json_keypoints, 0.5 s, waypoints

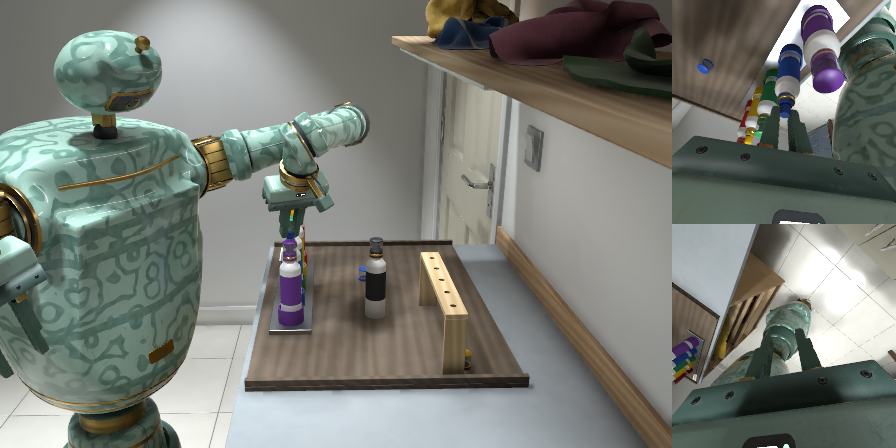R 299 -342 214, 6 26 -96, -20 -94 -26, 32. L 279 235 179, -33 25 -91, -61 -79 0, 13. Base. Camera 900 -699 570, -46 83 -32, 87 48 0
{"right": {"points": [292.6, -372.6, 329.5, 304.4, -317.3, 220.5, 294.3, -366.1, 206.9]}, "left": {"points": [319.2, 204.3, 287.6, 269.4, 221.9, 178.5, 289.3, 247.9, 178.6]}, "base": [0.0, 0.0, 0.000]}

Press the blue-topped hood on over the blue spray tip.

{"right": {"points": [292.9, -372.1, 329.5, 304.4, -316.8, 220.5, 294.5, -365.7, 206.9]}, "left": {"points": [321.7, 203.8, 290.2, 264.9, 212.7, 181.5, 297.6, 255.4, 181.2]}, "base": [0.1, -0.2, 0.000]}
